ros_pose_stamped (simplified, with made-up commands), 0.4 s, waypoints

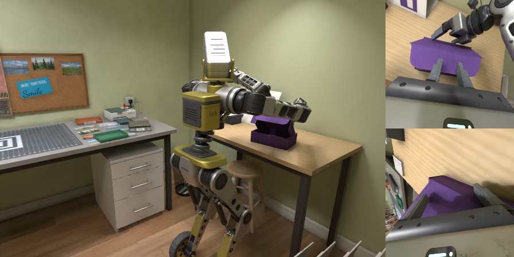R 563 -28 89, -12 60 -79, 50 -65 -57, 110. L 421 -76 206, 70 11 -71, 15 -99 0, 34. Base. Camera -828 -871 531, 61 74 -29, 78 -63 1
right_pose: {position: {x: 0.5630, y: -0.0283, z: 0.0892}, orientation: {x: -0.908, y: -0.264, z: -0.029, w: 0.323}}
right_gripper: {position: 0.1100}
left_pose: {position: {x: 0.4208, y: -0.0761, z: 0.2061}, orientation: {x: -0.921, y: -0.069, z: -0.381, w: 0.029}}
left_gripper: {position: 0.0340}
base: {forward: 0.0000, left: 0.0000, turn_left: 0.000}

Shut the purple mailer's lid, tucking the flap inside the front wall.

right_pose: {position: {x: 0.5612, y: -0.0272, z: 0.0896}, orientation: {x: -0.906, y: -0.274, z: -0.026, w: 0.323}}
left_pose: {position: {x: 0.4220, y: -0.0770, z: 0.1751}, orientation: {x: -0.921, y: -0.076, z: -0.381, w: 0.033}}
base: {forward: -0.0001, left: 0.0000, turn_left: 0.000}
